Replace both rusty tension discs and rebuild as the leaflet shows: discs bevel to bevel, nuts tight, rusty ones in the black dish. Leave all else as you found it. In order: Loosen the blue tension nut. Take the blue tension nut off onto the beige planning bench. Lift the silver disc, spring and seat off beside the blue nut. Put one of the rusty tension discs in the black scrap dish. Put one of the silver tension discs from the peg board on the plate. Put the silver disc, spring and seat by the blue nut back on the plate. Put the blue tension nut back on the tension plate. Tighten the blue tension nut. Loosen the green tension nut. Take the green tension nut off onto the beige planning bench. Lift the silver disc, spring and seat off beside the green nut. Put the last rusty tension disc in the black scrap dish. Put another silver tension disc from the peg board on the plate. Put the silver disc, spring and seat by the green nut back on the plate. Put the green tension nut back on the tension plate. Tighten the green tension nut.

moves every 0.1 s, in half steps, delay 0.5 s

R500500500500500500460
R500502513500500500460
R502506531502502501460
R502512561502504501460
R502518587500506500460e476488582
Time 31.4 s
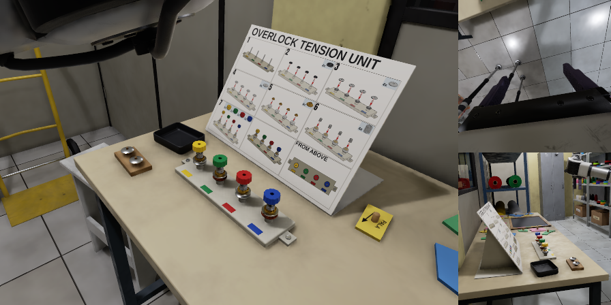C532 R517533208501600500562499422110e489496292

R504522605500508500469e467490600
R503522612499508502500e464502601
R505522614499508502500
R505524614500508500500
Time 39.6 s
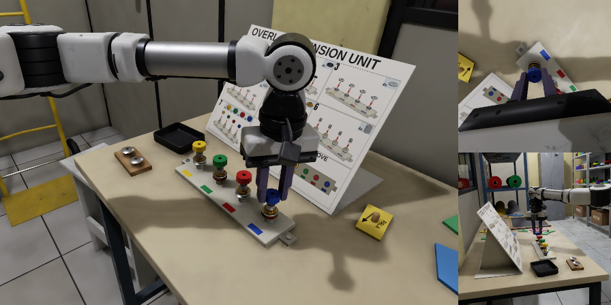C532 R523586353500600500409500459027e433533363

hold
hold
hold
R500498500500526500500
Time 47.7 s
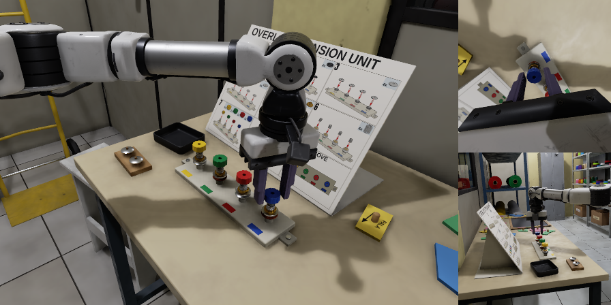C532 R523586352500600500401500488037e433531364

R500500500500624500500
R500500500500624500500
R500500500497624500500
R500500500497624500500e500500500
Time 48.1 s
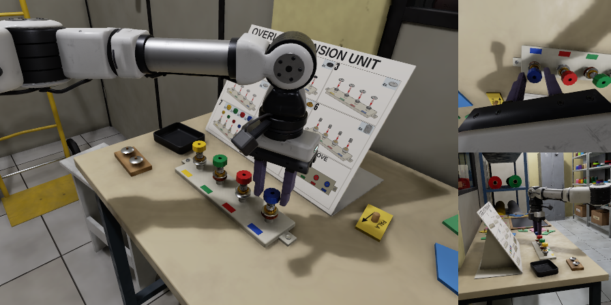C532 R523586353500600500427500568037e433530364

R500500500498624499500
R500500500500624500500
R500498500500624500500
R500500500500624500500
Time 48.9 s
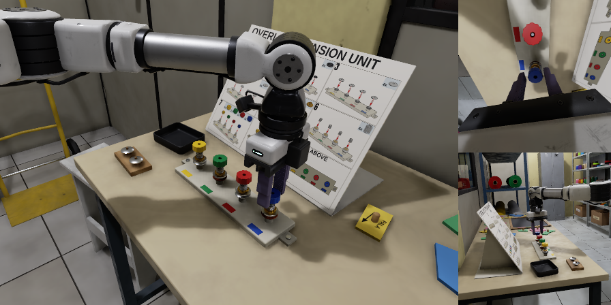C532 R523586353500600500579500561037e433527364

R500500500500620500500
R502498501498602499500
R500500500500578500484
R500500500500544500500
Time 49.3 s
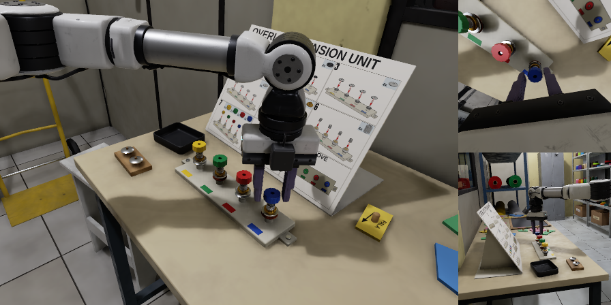C532 R523586353500600500598500480037e433525364

R500500500500518500500
hold
hold
hold
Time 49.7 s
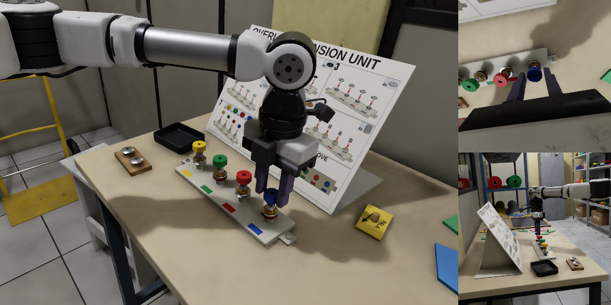C532 R523586353500600500557500418037e433525364

R500500500500472500500
R500500500500442500500
R500500500500412500500
R500500500500392500500
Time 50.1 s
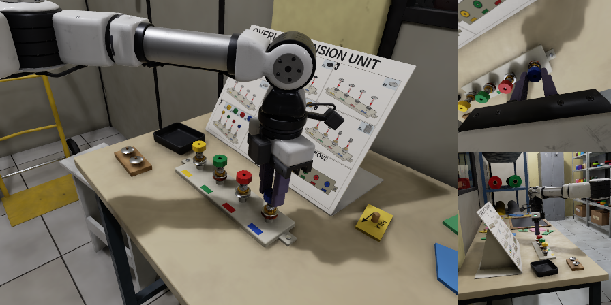C532 R523586353500600500545500411027e433525364

R500500500500380500500
R499500502502376501500
R499500502502376501500e497506500
R499500502502376501500
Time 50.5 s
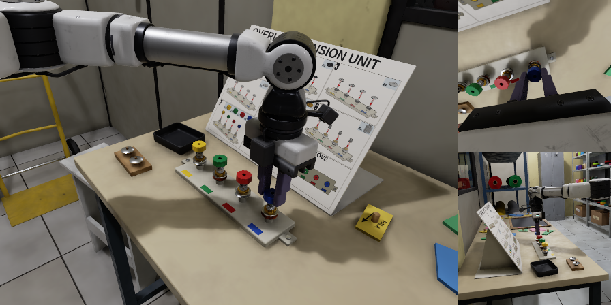C532 R523586352500600500573500431027e433525364

R499500502502376501500
R497500500502376501500
R497500500502376501500
R497500500500376500500e500508500
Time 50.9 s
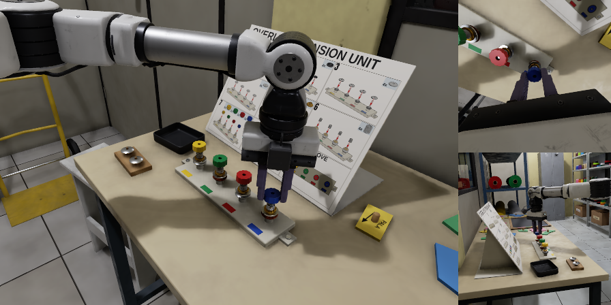C532 R523586352500600500600500509027e433525364

R497500500500376500500
R497500500502376501500
R497500500502376501500
R497500500502376501500
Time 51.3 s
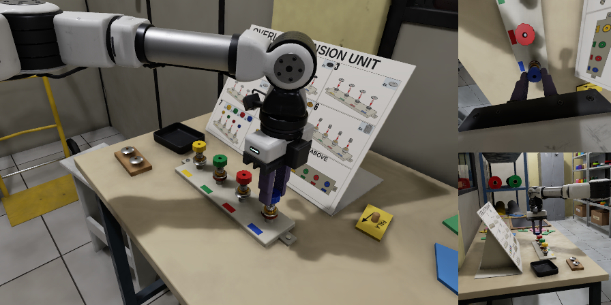C532 R523586353500600500558500582026e433525364

R498500499502376501500
R497500498502376501500e500508500
R497500498502376501500
R497500498502376501500
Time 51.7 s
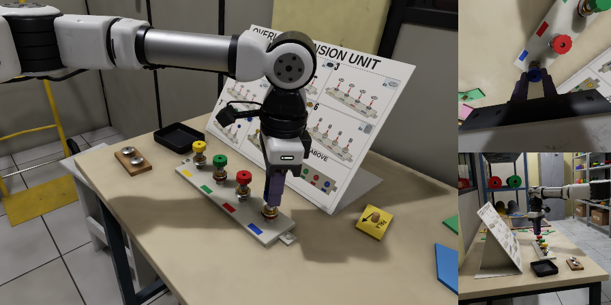C532 R523586353500600500475500597026e433526364

R498500499500376503500
R498500499500376503500e501506498
R498500499500376503500
R498500499502380501500
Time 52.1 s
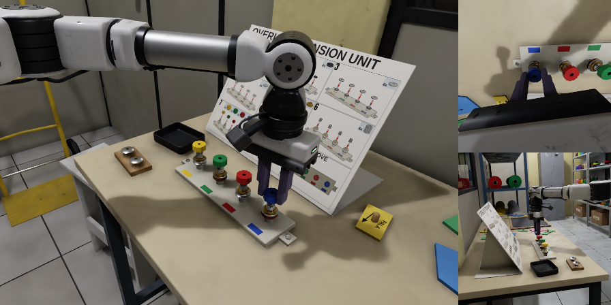C532 R523586353501600500410501544026e433527364

R498500499502398501500
R498500499500422503511
R498500499499456502500
R498500499499482502500
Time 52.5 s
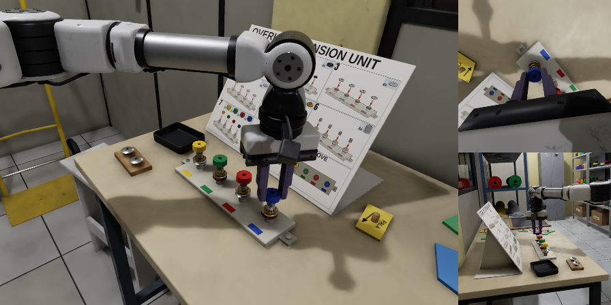C532 R523586353501600500408501460026e433528364

hold
hold
hold
R500500500500526500500
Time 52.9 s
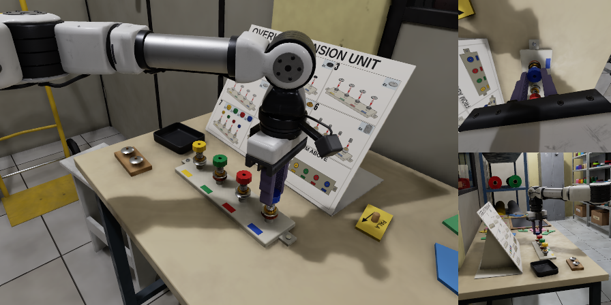C532 R523586353500600500444500417030e433529364

R500500500500556500500
R500500500500590500500e500500500
R500500500500610500500
R501500498498622499500
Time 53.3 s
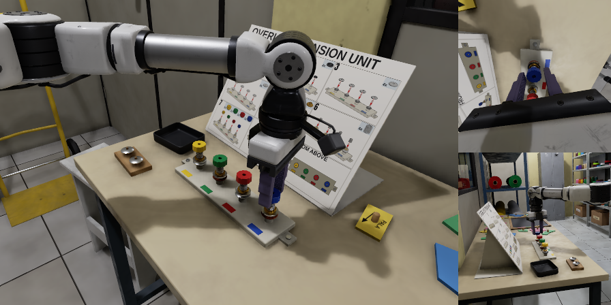C532 R523586353500600500446500416037e433529364

R500500500498624499500
R500500500498624499500
R500500500500624500500
R500500500500624500500
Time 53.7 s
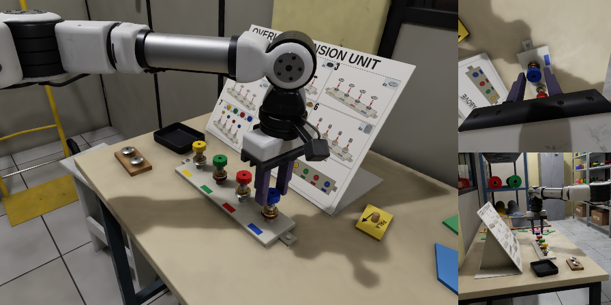C532 R523586353500600500410500457037e433528364

R500500500498624499500
R500500500498624499500
R500500500500624500500e497502500
R500500500500624500500
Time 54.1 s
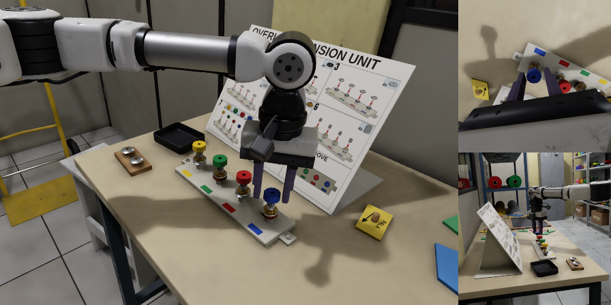C532 R523586353500600500409500541037e433527364

R500500500499624502500
R500500500499622502500
R500500500498624499500
R500500500498624499500
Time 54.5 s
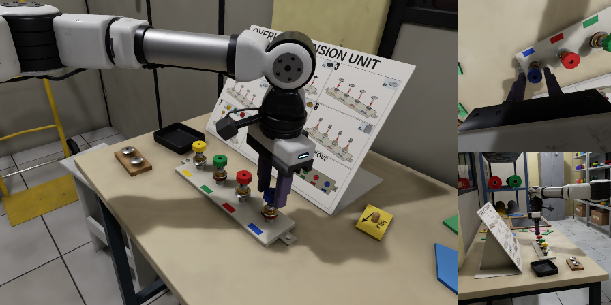C532 R523586353500600500472500596037e433526364

R502500501498624499500
R502500501500624500500
R500500500500624500500
R498500499499624502500
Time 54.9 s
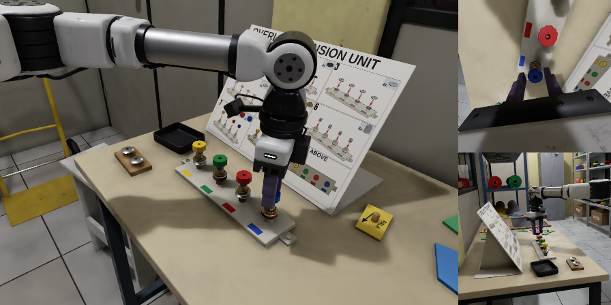C532 R523586352500600500555500584037e433525364

R500500500499624502500
R500500500500624500500
R500500500498620499500e500508500
R500500500498602499500
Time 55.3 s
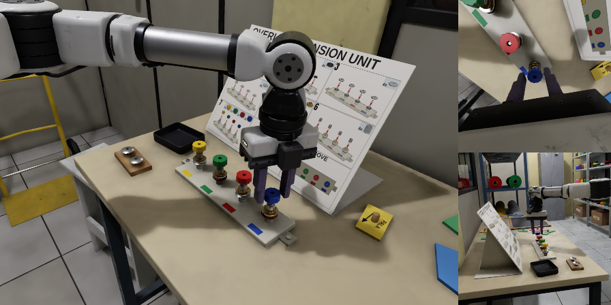C532 R523586353500600500599500512037e433524364

R500502500500578500484
R500502500500544500500
hold
R500500500500502500500
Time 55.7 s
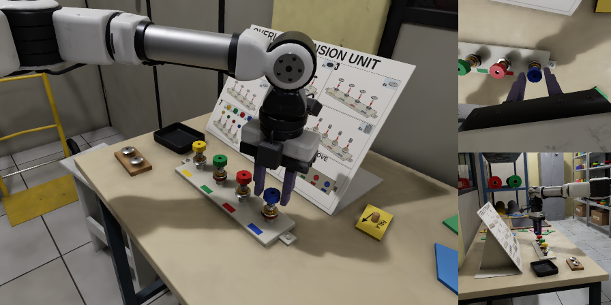C532 R523586353500600500574500433037e433524364

hold
hold
R500500500500474500493
R500500500500444500504
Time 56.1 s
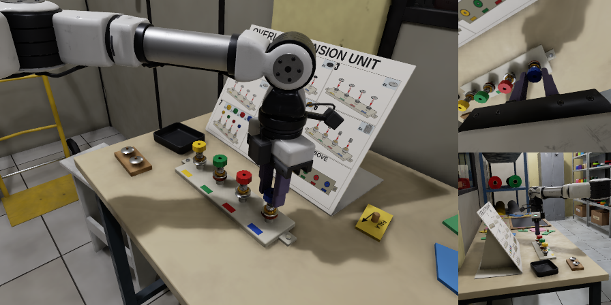C532 R523586353500600500545500411028e433525364

R500500500500410500500
R500500500502390501500
R500500500502378501500
R499500502502376501500
R499500502502376501500e497506500
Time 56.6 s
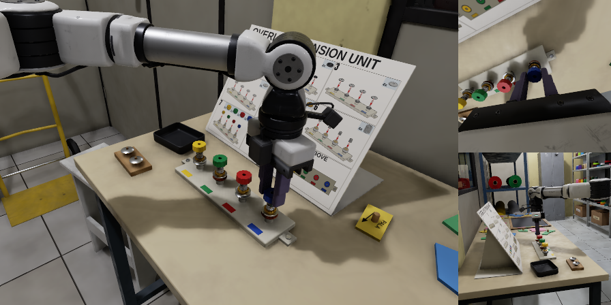C532 R523586353500600500560500420028e433525364

R499500502502376501500
R499500502502376501500
R497500500502376501500
R497500500502376501500
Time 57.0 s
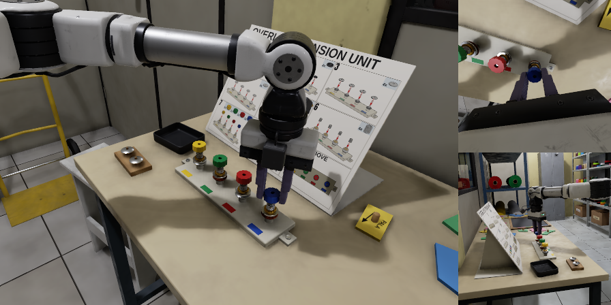C532 R523586352500600500599500488028e433525364

R497500500502376501500e497506500
R497500500500376503500
R497500500500376503500
R496498499502376501500
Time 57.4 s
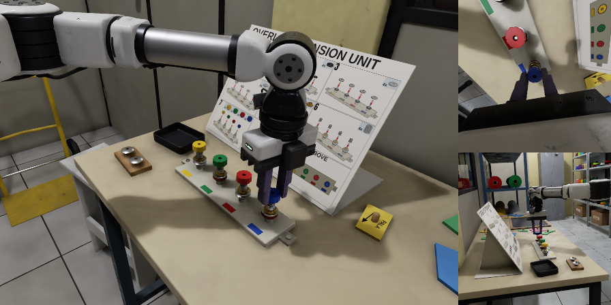C532 R523586352501600500574500568028e433525364

R496498499502376501500
R496498499502376501500e501510498
R497498498500376503500
R497498498500376503500
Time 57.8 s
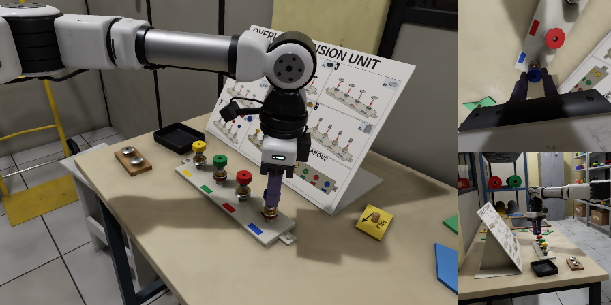C532 R523586353500600500496500600028e433526364

R497498498500376503500
R497498498500376503500
R497498498500376503500
R498498496500376503500
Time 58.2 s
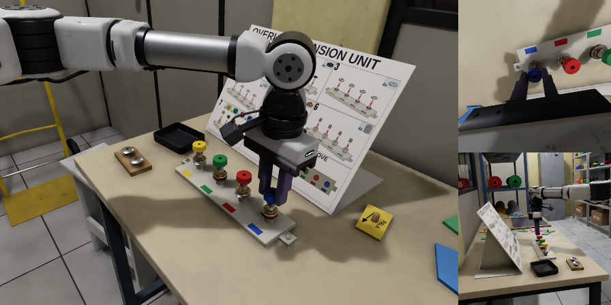C532 R523586353501600500421500562028e433528364

R500498497502380501500
R500498497500398500500
R500500497500422500510
R500500497500456500509
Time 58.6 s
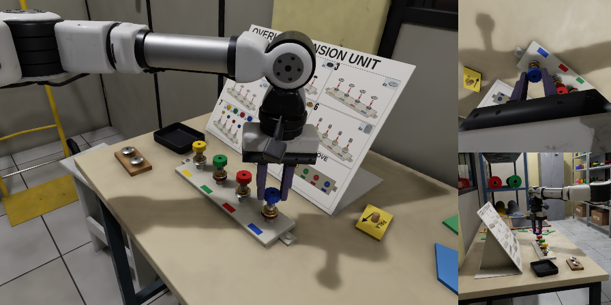C532 R523586353500600500402501480028e433528364

hold
hold
hold
hold
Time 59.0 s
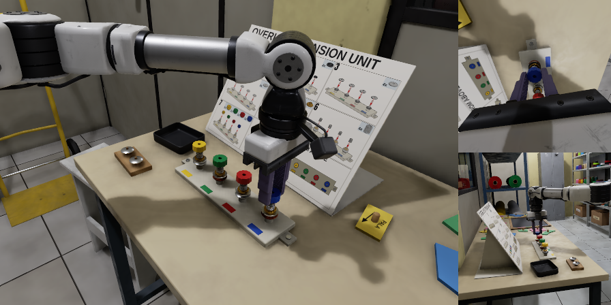C532 R523586353500600500439501420028e433529364

hold
hold
R500500500500526500500
R500500500499556502500
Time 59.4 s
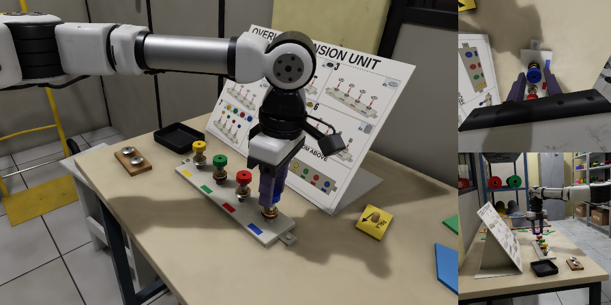C532 R523586352500600500445500416037e433529364

R500498500499588502500
R500498500498610499500
R500500500498622499500e499498502
R499500502498624499500
R500500500500624500500
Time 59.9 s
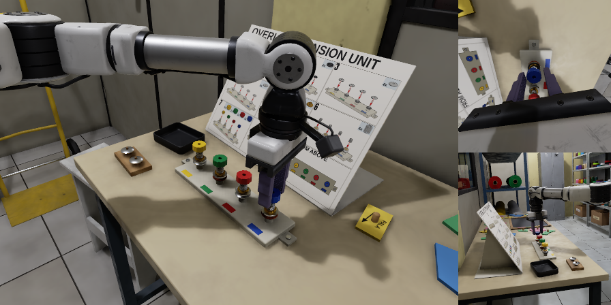C532 R523586352500600500431500427037e433529364

R502498501500624500500
R501500498498624499500
R500500500498624499500
R499500502500624500500
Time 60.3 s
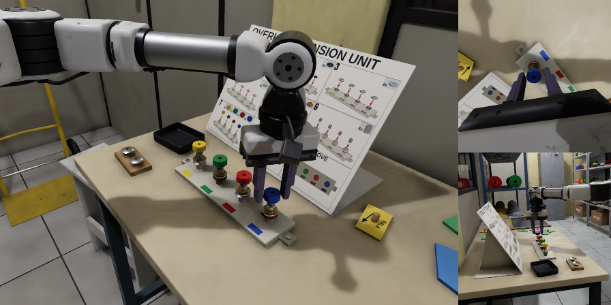C532 R523586353500600500400500499037e433528364

R499500502500624500500
R500500500498624499500e500504500
R500500500497624500500
R500500500500622500500
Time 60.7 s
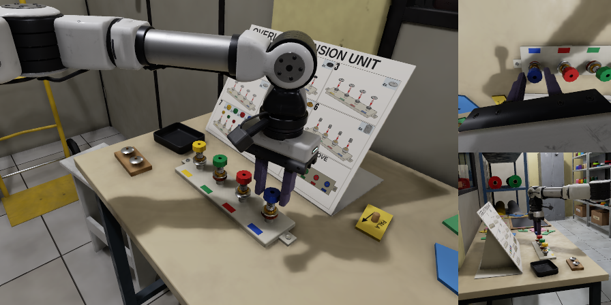C532 R523586352500600500434500576037e433526364

R500500500500622500500
R500500500500624500500
R500500500497624500500
R501500498498624499500
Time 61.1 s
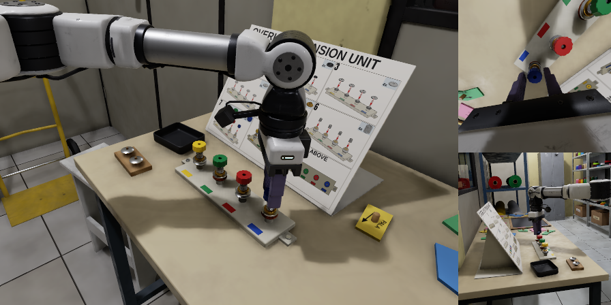C532 R523586353500600500515500599037e433526364

R500500500498624499500
R500500500500624500500e497504500
R500500500500624500500
R500500500500624500500
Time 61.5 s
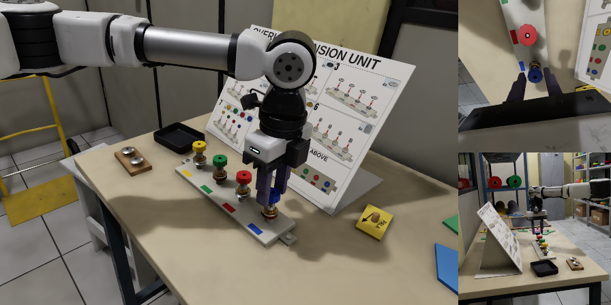C532 R523586353500600500585500553037e433525364

R500498500500620500500
R500500500499602502500
R500500500499578502484
R500500500500544500500
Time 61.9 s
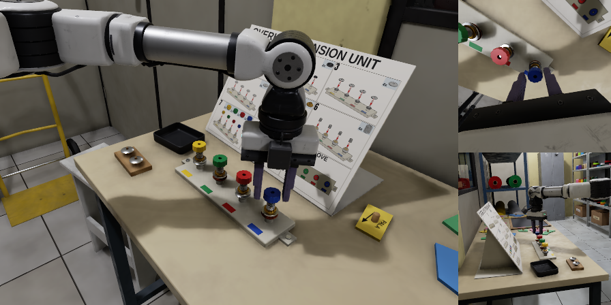C532 R523586353500600500595500470037e433525364

R500500500
R500500500500502500500
hold
hold
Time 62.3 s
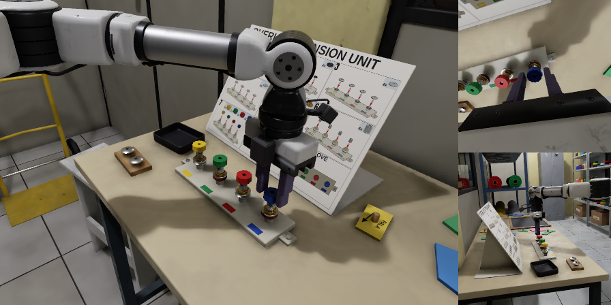C532 R523586353500600500552500415037e433524364

hold
hold
R500500500500474500504
R500500500500444500500
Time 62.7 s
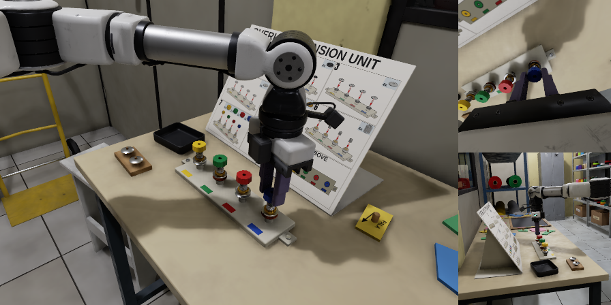C532 R523586353500600500545500411028e433524364

R500500500500412500500
R500500500500390500500e497506500
R500500500502378501500
R500500500502376501500
R499500502502376501500
R499500502502376501500
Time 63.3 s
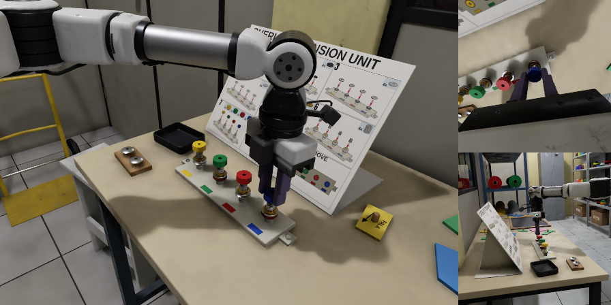C532 R523586353500600500566500425028e433524364

R499500502502376501500e497508500
R497500500502376501500
R497500500502376501500
R497500500502376501500
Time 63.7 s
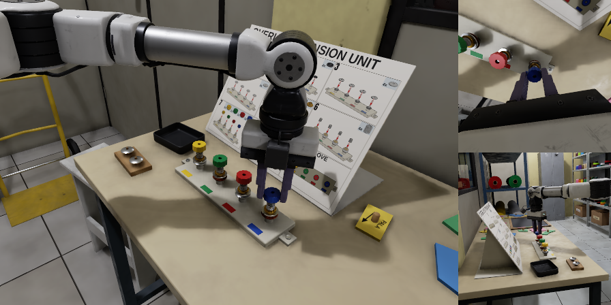C532 R523586352500600500600500499028e433525364

R497500500502376501500
R497500500502376501500
R496500499502376501500e497508500
R496500499500376503500
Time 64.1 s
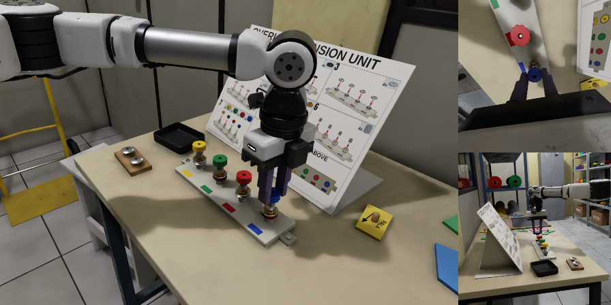C532 R523586353500600500566500575028e433526364

R496500499500376503500
R497500498500376503500
R497500498502376501500
R497500498502376501500
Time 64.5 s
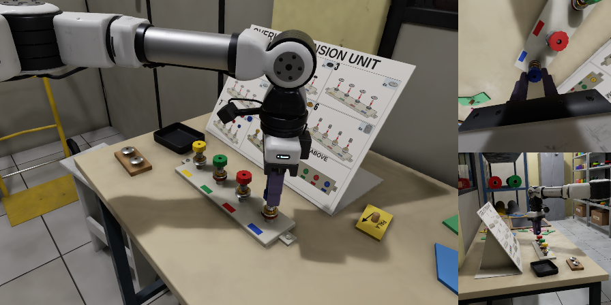C532 R523586353501600500485500599028e433526364

R497500498500378503500e501510498
R497500498499378502500
R497500498499376502500
R500500497500378503500
